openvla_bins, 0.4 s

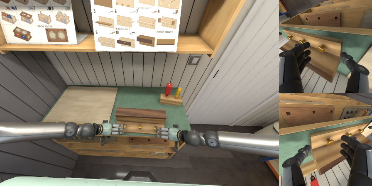R 169 274 721, -47 18 86, -88 -15 -45, 84, tips 0 -51 145, 23 51 147, 0 50 147, -23 50 147. L -161 255 740, 54 23 81, -84 7 54, 84, tips 0 52 145, 23 -49 147, 0 -49 147, -23 -49 147. Base. Head 2 47. Camera 1644, 0 -68 -73

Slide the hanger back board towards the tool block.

128 137 140 130 129 129 169 128 128 128 128 128 128 128 128 128 128 128 128 127 138 138 130 128 128 170 128 128 128 128 128 128 128 128 128 128 128 128 128 128 128 128 128
